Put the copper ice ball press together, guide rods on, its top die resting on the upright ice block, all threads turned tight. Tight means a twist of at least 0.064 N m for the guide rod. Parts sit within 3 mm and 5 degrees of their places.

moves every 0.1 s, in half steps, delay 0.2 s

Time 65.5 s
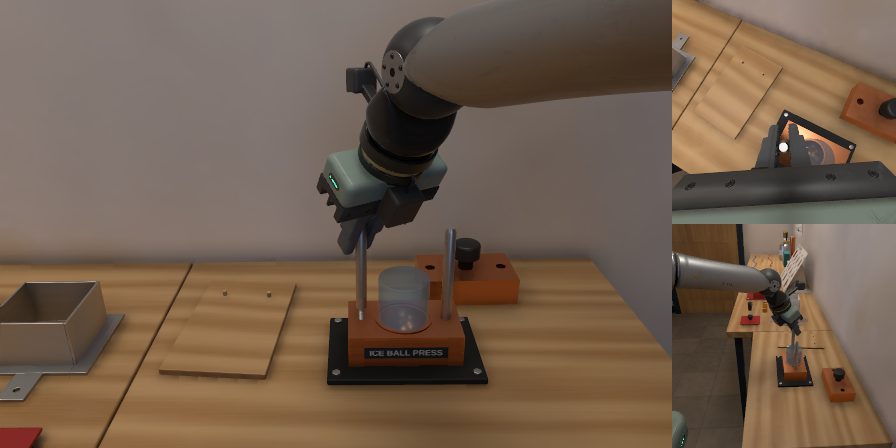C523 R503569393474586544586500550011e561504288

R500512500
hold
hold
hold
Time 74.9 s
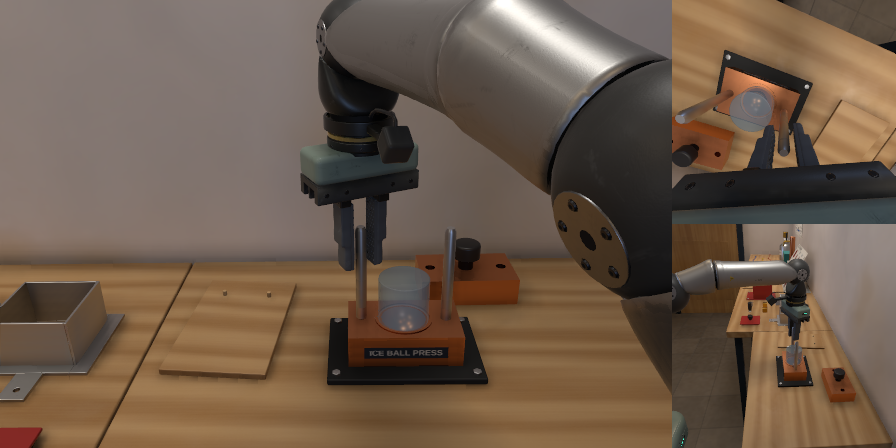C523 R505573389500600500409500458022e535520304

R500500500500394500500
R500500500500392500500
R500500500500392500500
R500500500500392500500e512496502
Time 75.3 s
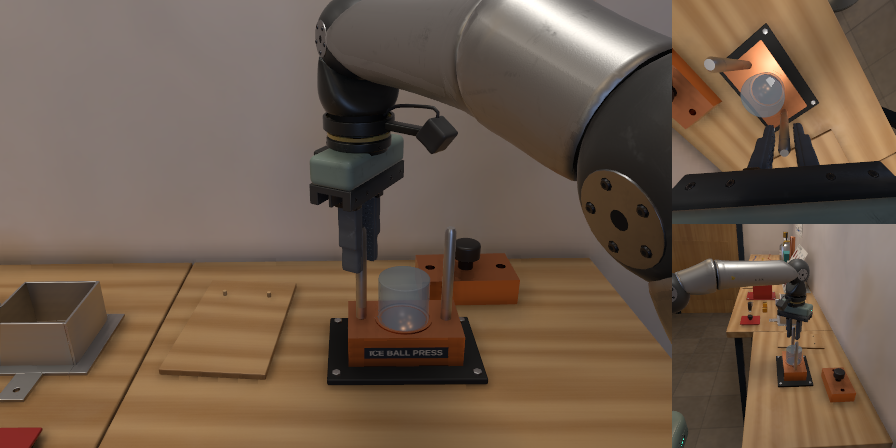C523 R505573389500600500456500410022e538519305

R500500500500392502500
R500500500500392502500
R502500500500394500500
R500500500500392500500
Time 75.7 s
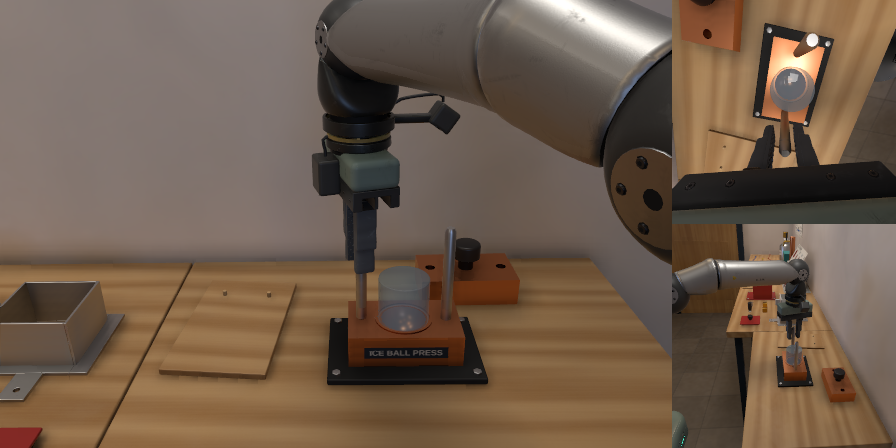C523 R505573389500600500536500407022e541518306

R498500500500392500500
R500500500500392500500
R500500500500394500500
R500500500500394500500
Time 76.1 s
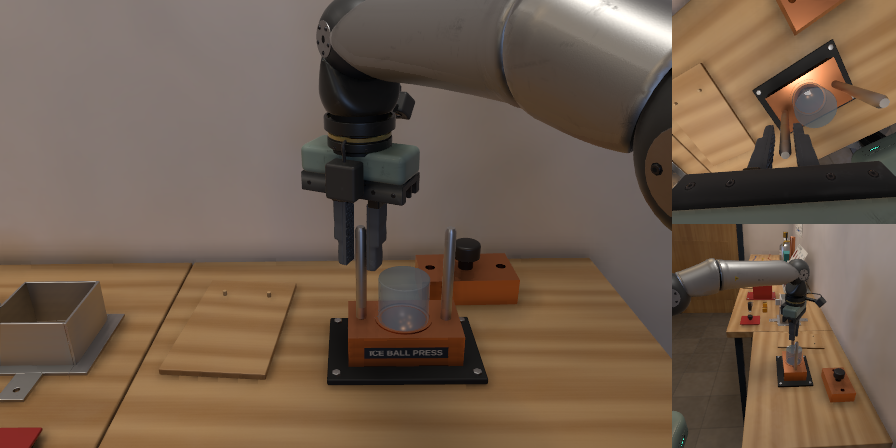C523 R505573389500600500593500463022e545517308

R500500500500392500500
R500500500500392500500
R500500500500392500500
R500500500500392500500
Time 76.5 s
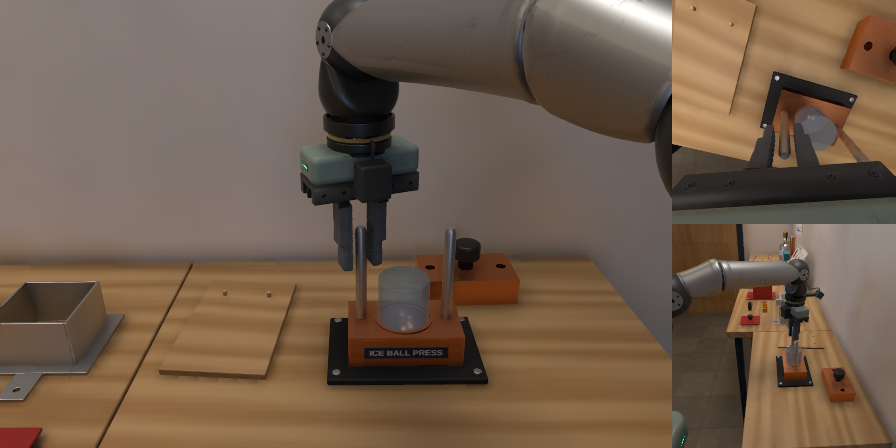C523 R505573390500600500590500543022e548517310

R500500500500392500500
R500500500500392500500e508500503
R500500500500392500500
R500500500500392500500
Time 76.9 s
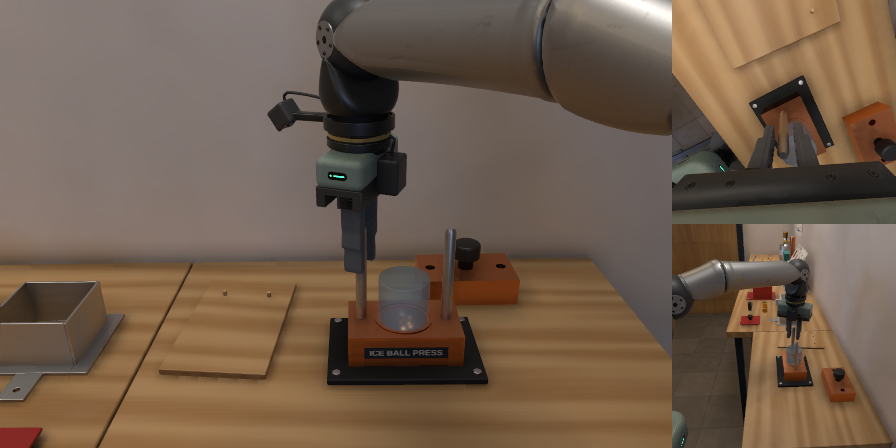C523 R505573389500600500530500595022e551516312

R502500500500392500500
R500500500500392500500
R498500500500394500500
R500500500500392500500
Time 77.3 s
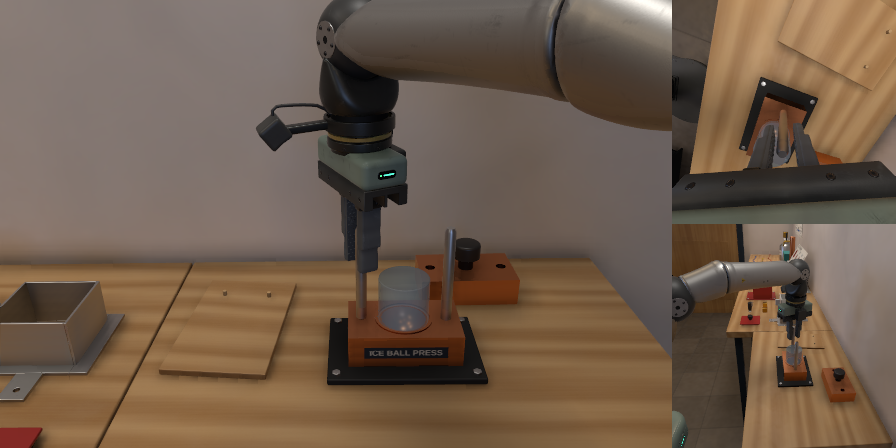C523 R505573389500600500450500587022e554517313

R500500500500392500500
R500500500500392502500
R500500500500392502500
R502500500500402500500
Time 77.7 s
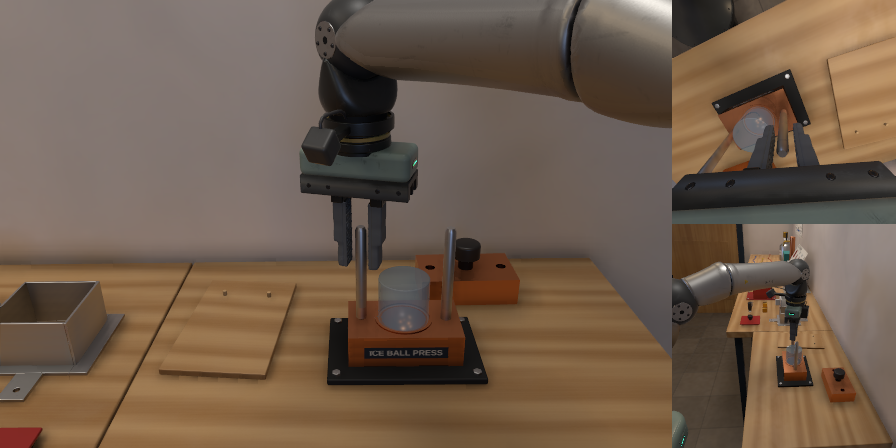C523 R505573389500600500402500522022e557517315

R500500500500430500500
R500500500500458500500
R498502500500468500500
R498502500500468500500e521506516
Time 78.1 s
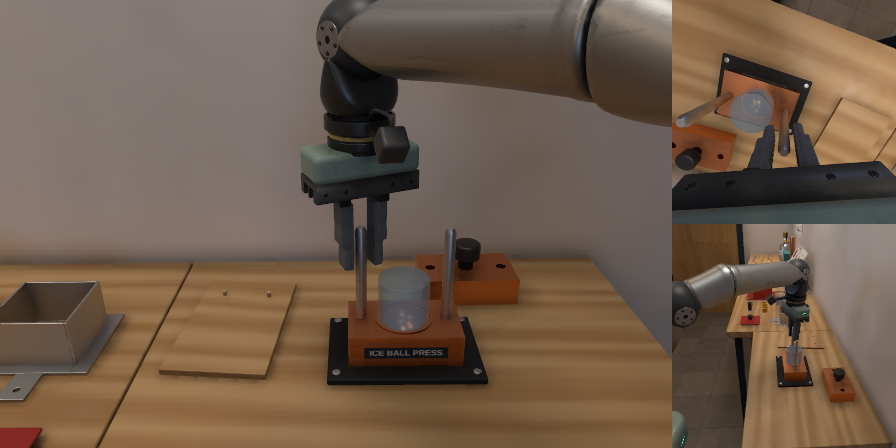C523 R505572390500600500408500460022e559518317

R500502500500468500500e546518539
R502502500500468500500e557532553
R502498500500476500500e547532545
hold
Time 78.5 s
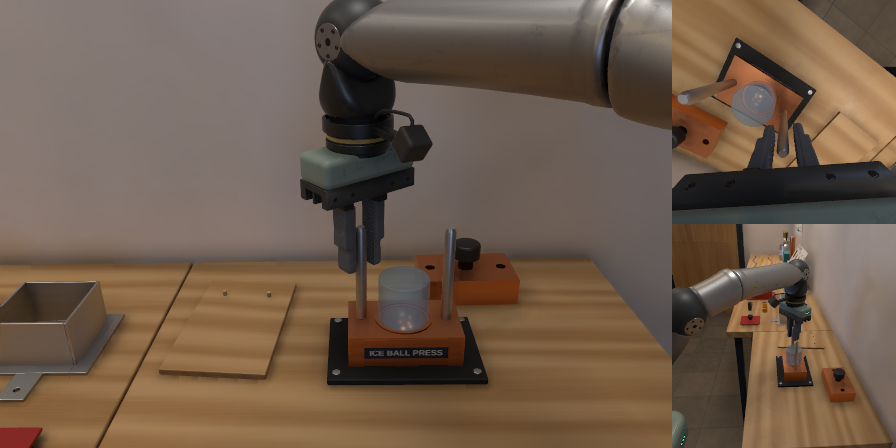C523 R505573389500600500421500439022e565520322

R498498500500498502500
hold
R500500500500500500478
hold
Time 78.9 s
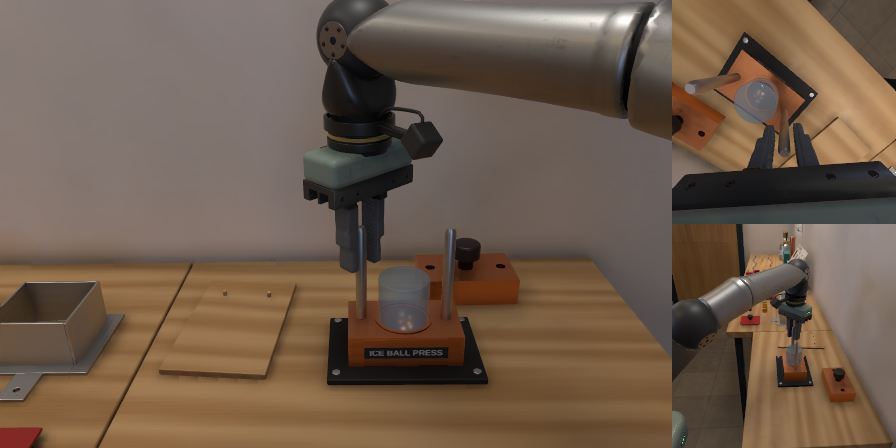C523 R505573390500600500426500433022e571524327

hold
hold
R500500500500526500500
R500500500500568500500
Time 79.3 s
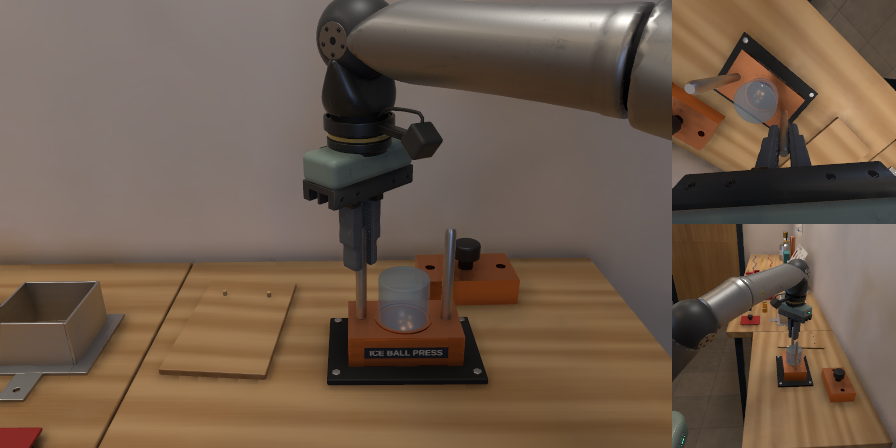C523 R505573389500600500426500433011e570524327

R500500500500598500500
R500500500500606500500
R500500500500608500500
R498500500500608500500
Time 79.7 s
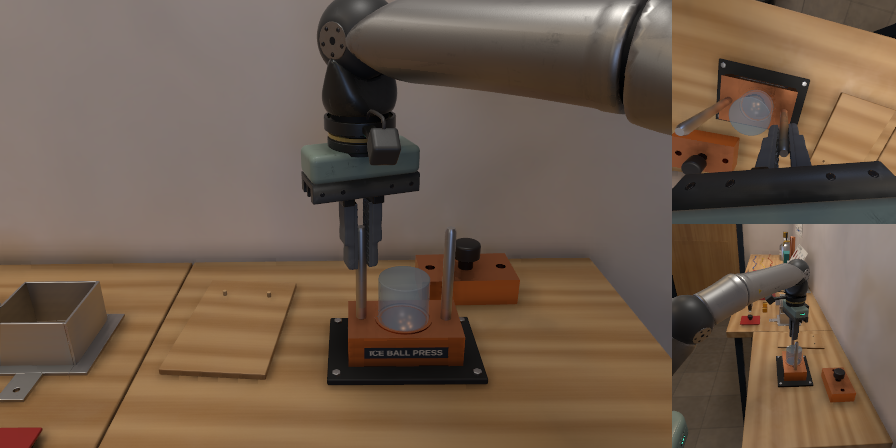C523 R505573389500600500402500482011e569522325

R498500500500608500500
R498500500500608500500
R498500500500608500500
R498500500500608500500
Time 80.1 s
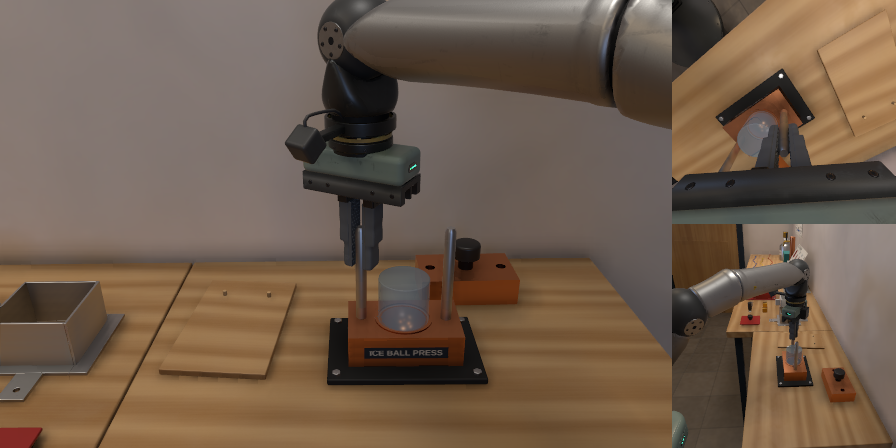C523 R506573389500600500420500560011e565520322

R498500500500606500500
R496500501500606500500
R496500501500608500500
R496500501500608500500
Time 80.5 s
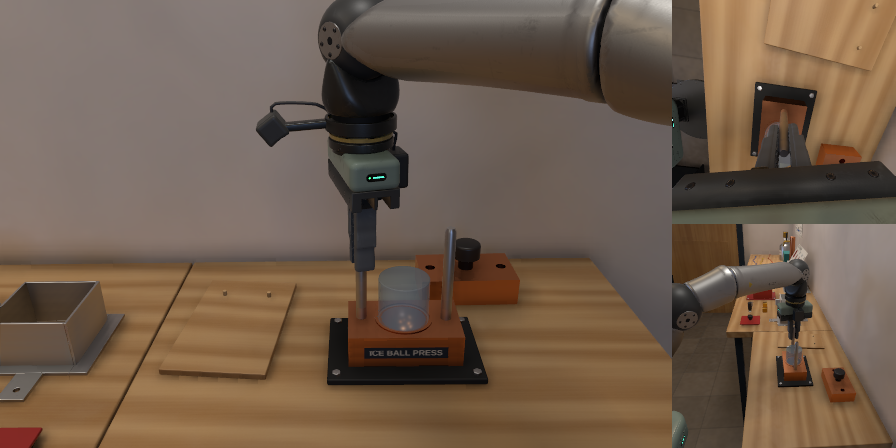C523 R506573389500600500489500599011e562518319

R496500501500608500500
R498500502500608500500
R497500504500606500500
R497500504500608500500e490500498
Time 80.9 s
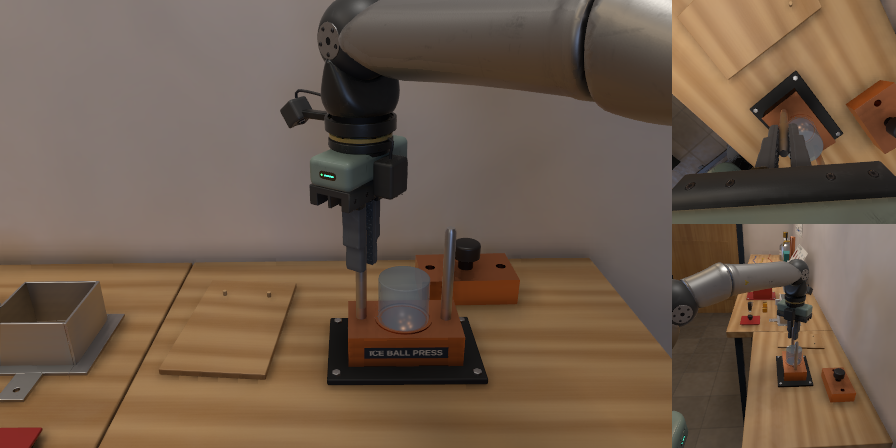C523 R506573389500600500566500575011e559517316

R497500504500608500500
R497500504500608500500
R497500504500608500500
R499500504500608500500
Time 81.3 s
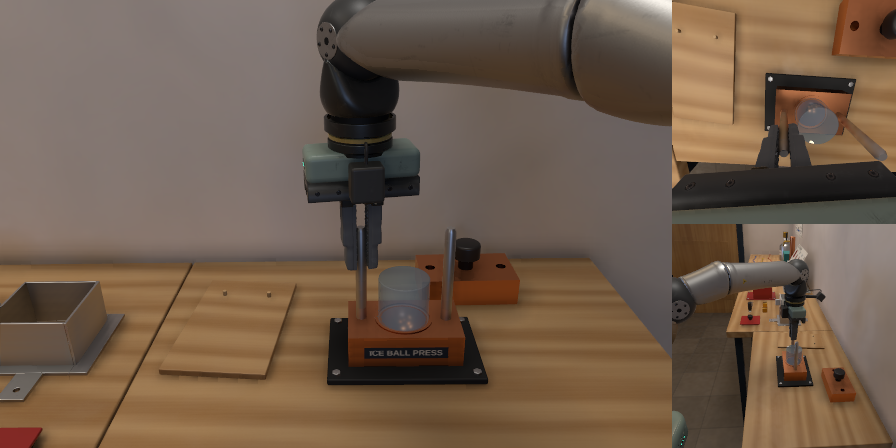C523 R505573389500600500600500503011e556516314

R499500504500608500500
R499500504500606500500
R499500504500608500500
R500500502500608500500
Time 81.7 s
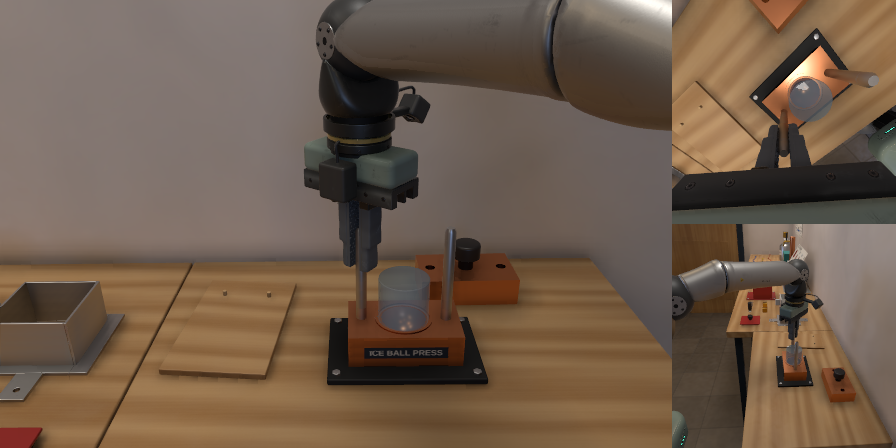C523 R505573389500600500570500428011e553516312

R502500502500608500500
R502500502500608500500
R502500502500608500500
R500500502500608500500
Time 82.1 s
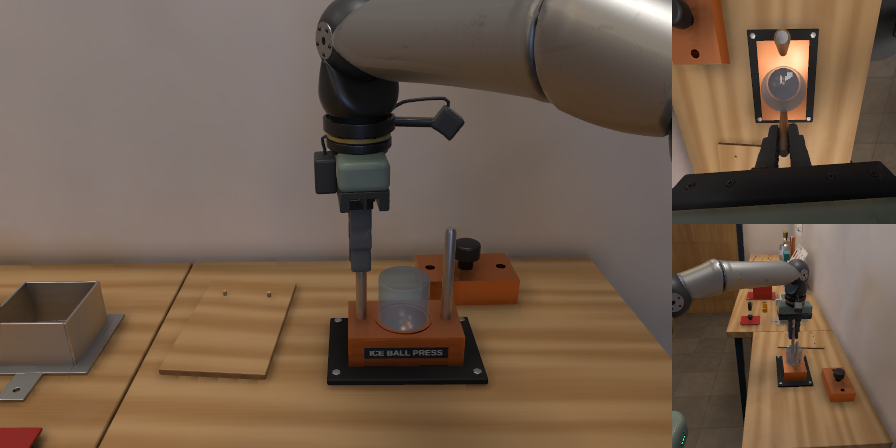C523 R505573389500600500495500400011e550516311

R500500500500590500500
R500500500500558500500
R500500500500536500500
R500500500500530500500
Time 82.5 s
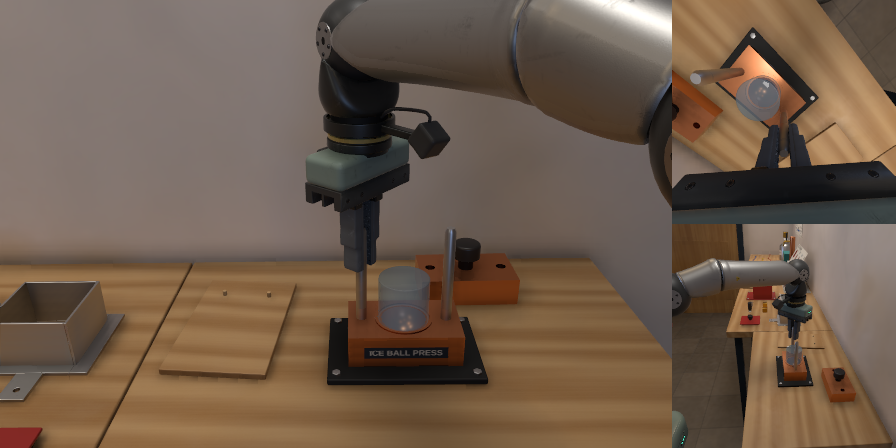C523 R505573389500600500430500428011e547516309

R500500500500528500500e487504494
R500502500500528500500e462508485
R500504500498530500500e439516477
R500502500500526500500e437518476
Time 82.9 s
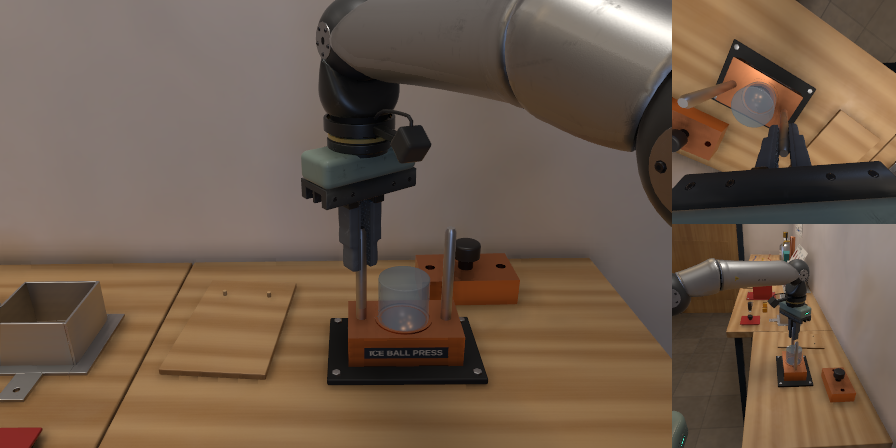C523 R505573389500600500416500446011e545517308

R500500500
hold
R500500500500500500500
hold
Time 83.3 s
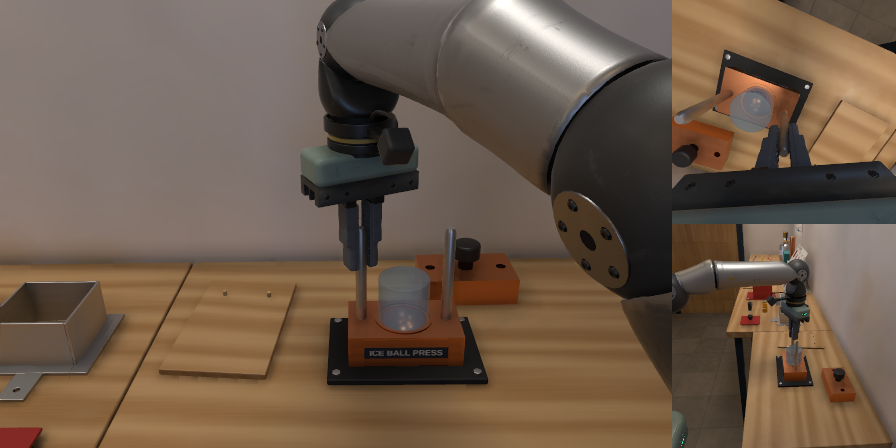C523 R505573389500600500409500459011e535520304

R500500500500500500511
hold
hold
hold
R500500500500486500500
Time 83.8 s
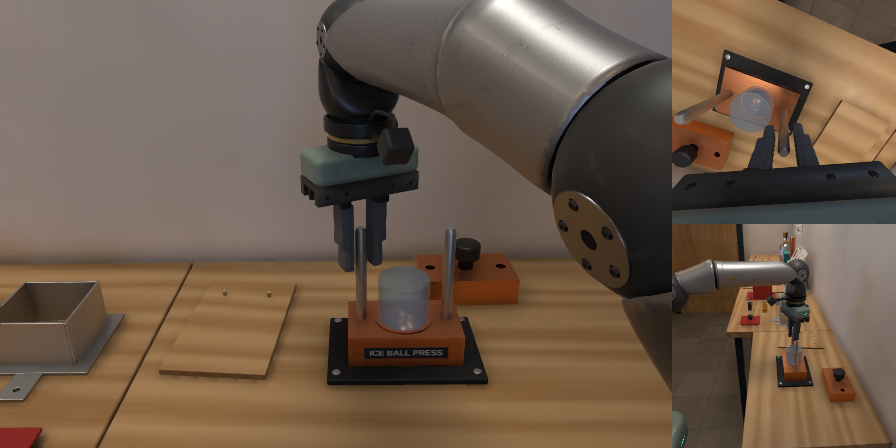C523 R505573389500600500409500459022e535520304

R500500500500446500500
R500500500500408500500
R500500500500394500500
R500500500500394500500
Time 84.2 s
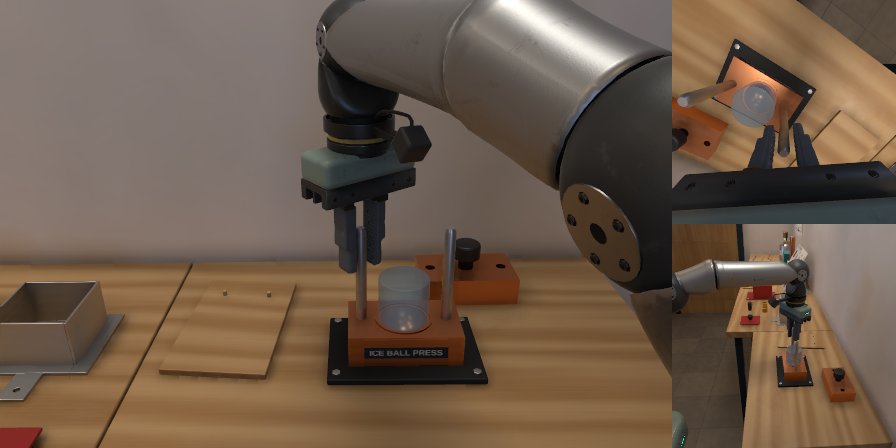C523 R505573389500600500423500436022e536519304

R500500500500392500500
R500500500500392500500
R500500500500392500500e511496504
R500500500500392500500
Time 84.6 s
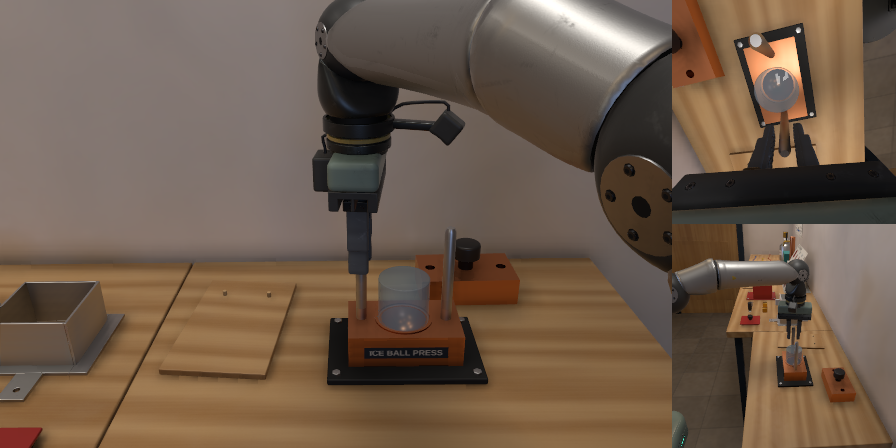C523 R505573389500600500495500400022e540518306

R500500500500394500500
R500500500500392500500
R500500500498392500500
R500500500498392500500
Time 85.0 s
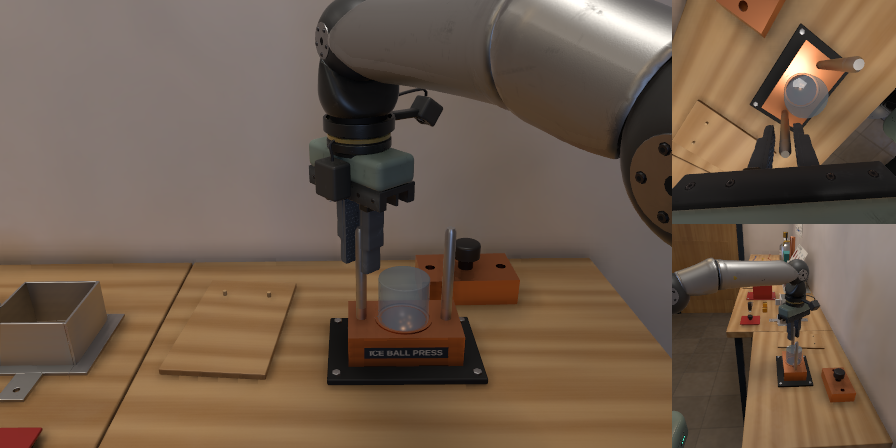C523 R505573389500600500570500428022e543517307

R500500500500392500500
R500498500500392502500
R500500500500394502500
R500500500500394500500
